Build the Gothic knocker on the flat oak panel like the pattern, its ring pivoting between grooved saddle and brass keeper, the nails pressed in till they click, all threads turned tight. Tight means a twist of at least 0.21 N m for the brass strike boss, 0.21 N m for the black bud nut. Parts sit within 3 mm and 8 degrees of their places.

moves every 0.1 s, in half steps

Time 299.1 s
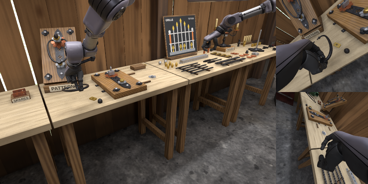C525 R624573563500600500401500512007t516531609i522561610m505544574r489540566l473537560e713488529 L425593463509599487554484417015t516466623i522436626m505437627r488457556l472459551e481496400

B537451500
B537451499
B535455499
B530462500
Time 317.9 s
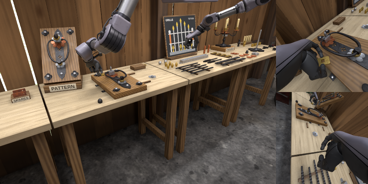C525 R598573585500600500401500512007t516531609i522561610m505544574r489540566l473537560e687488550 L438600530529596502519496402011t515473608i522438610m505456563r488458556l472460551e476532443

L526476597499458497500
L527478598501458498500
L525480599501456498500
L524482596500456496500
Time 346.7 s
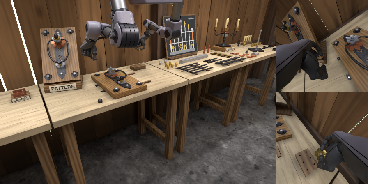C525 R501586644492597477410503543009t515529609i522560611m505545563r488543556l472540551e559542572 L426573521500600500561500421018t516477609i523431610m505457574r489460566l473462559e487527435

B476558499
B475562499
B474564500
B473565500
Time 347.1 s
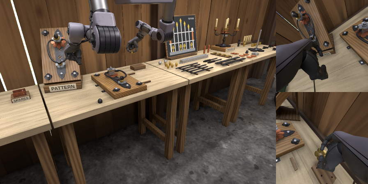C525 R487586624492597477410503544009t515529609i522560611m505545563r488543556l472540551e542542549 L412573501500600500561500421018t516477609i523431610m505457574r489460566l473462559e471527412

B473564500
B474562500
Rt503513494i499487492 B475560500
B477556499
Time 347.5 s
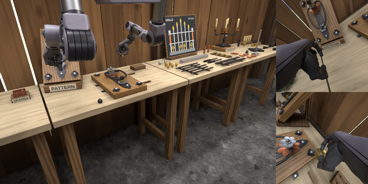C525 R467586597492597477410503544009t515529609i522560611m505545563r488543556l472540551e525542525 L392573474500600500561500421018t516477609i523431610m505457574r489460566l473462559e453527388

B479551499
B482545500
R503498504 B484539500
B487532500
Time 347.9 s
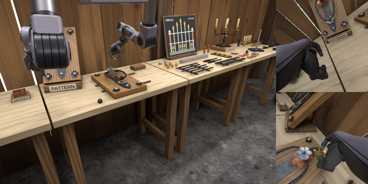C525 R454586579492597477410503544009t516529609i522560610m505545563r488543556l472540551e512542508 L380573456500600500561500421018t516477609i523431610m505457574r489460566l473462559e440527370

B490522500
B494514500
hold
hold
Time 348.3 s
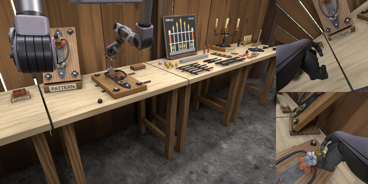C525 R450586573492597477410503544009t516529609i522560610m505545563r488543556l472540551e508542502 L375573450500600500561500421018t516477609i523431610m505457574r489460566l473462559e436527364

hold
hold
hold
hold
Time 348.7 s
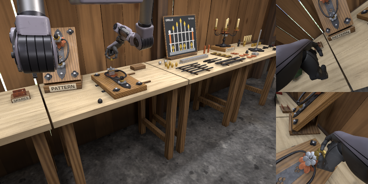C525 R450586574492597477410503544009t516529609i522560610m505545563r488543556l472540551e508542502 L376573451500600500561500421018t516477609i523431610m505457574r489460566l473462559e436527365

hold
R496508485498512499500
R493518470495522496500
R491528464495524496500
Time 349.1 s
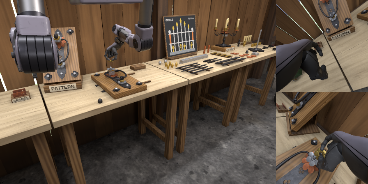C525 R449589569491597476415506553009t516529609i522560610m505545563r488543556l472540551e507543498 L376573450500600500561500421018t516477609i523431610m505457574r489460566l473462559e436527365

R492530476497518496500
R495530487499510497500
R498524495
R500514500
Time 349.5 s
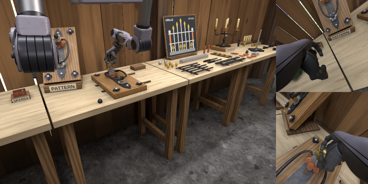C525 R448595567491597476419507558009t516529609i522560610m505545563r488543556l472540551e505544492 L375573451500600500561500421018t516477609i523431610m505457574r489460566l473462559e436527365

R500504500500500500500
R500500500
hold
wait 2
R501500503
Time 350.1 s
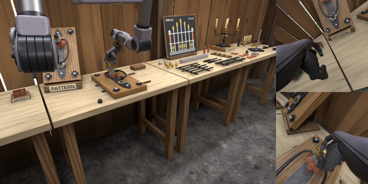C525 R448595567491597475419507558009t516529609i522560610m505545563r488543556l472540551e505544492 L376573451500600500561500421018t516477609i523431610m505457574r489460566l473462559e436527365

hold
R501498503
hold
hold
R500500500t501513495
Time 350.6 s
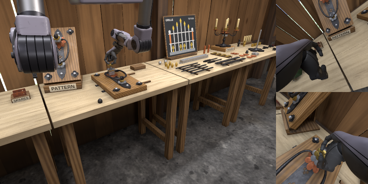C525 R449595567491597476419507558009t516529609i522560610m505545563r488543556l472540551e505544493 L376573451500600500561500421018t516477609i523431610m505457574r489460566l473462559e436527365

R500502500500498500500
R498502499502494501500
R498504499504492502500
R500508500502496501500
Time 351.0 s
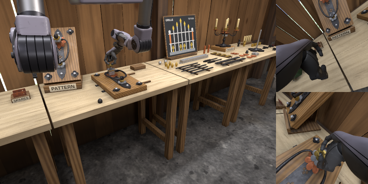C525 R448596567491597477417506555009t516529609i522559610m505545563r488543556l472540551e505544493 L375573451500600500561500421018t516477609i523431610m505457574r489460566l473462559e436527365

R500510500
R500508500
R500508500
R500510500
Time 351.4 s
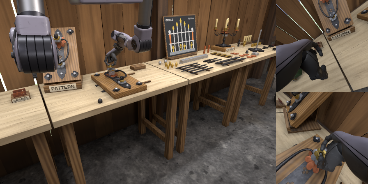C525 R449598567491597476417506555009t516529609i522559610m505545563r488543556l472540551e505544493 L376573451500600500561500421018t516477609i523431610m505457574r489460566l473462559e436527365

R500508500
R500508500
R500510500
R501510498
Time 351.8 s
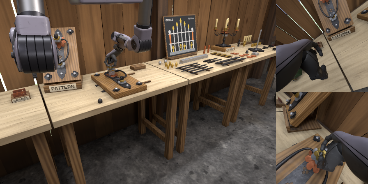C525 R448600567491597476417506555009t516529609i522559610m505545563r488543556l472540551e505544493 L375573451500600500561500421018t516477609i523431610m505457574r489460566l473462559e436527365

R501506498
hold
hold
R500502500
hold
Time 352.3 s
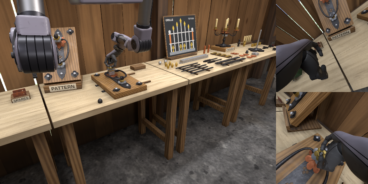C525 R448600567491597477417506555009t516529609i522559610m505545563r488543556l472540551e505544493 L375573451500600500561500421018t516477609i523431610m505457574r489460566l473462559e436527365

hold
Lt500500501i500498502m500500501
Lt499505508i501491510m500499512
Lt499518515i502478516m500488533
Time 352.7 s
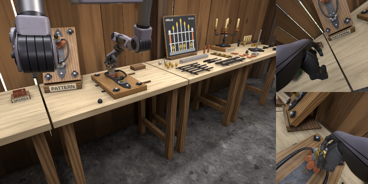C525 R448600567491597476417506555009t516529609i522559610m505545563r488543556l472540551e505544493 L375573451500600500561500421020t516478611i523428613m505457577r489460566l473462559e436527365

Lt499528514i502471512m500459547
Lt500529507i502476505m500445539
Lm500450518
Lt501509498i501494498m500471502
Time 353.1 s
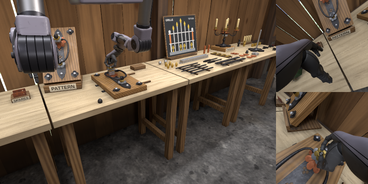C525 R448600567491597476417506555009t516529609i522559610m505545563r488543556l472540551e505544493 L375573451500600500561500421092t515509624i526397625m505406626r489460566l473462559e436527365

Li500497499m500488499
hold
Lt500501500
hold
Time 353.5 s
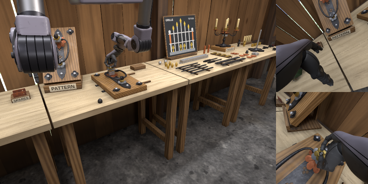C525 R448600567491597476417506555009t516529609i522559610m505545563r488543556l472540551e505544493 L375573451500600500561500421096t515512623i526394624m505394625r489460566l473462559e436527365

Rt501512495i499489494
Rt501506498i500495498
Rt500499500i500501500
hold
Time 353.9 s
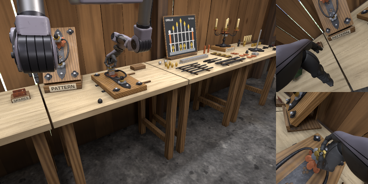C525 R448600567491597476417506555009t516528609i522560610m505545563r488543556l472540551e505544493 L376573451500600500561500421096t515512623i526394624m505394625r489460566l473462559e436527365

Ri500501500
R501484498t500498500i500503500m500500501r500499501l500500501
R503460499t500496500i501506500m500499505r500498505l500499504
R517446488503500499500t500497499m500500506r500497506l501498505
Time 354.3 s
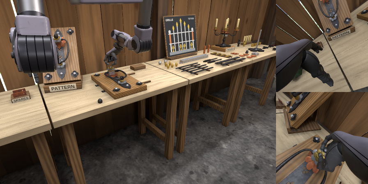C525 R449595567491597477417506555014t516526609i522564610m505544566r488541558l472539553e506544493 L375573451500600500561500421096t515512623i526394624m505394625r489460566l473462559e436527365

R536446473504500497500t500499499m500500506r500498507l501498506
R559450453505500498500m500500506r500499506
R574454445508498497500t500501500m500499505l500500503
R584458439509498495500m500499504
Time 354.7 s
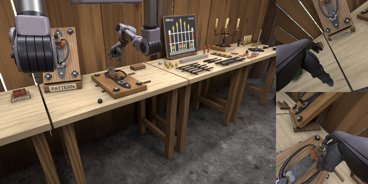C525 R462584557493598483417504555014t516526608i523566610m505544573r489540565l473538559e517546483 L376573451500600500561500421096t515512623i526394624m505394625r489460566l473462559e436527365

R585464437509500495500l500500501
R585468435508500497500
R587472436508498497500
R589474437509498495500
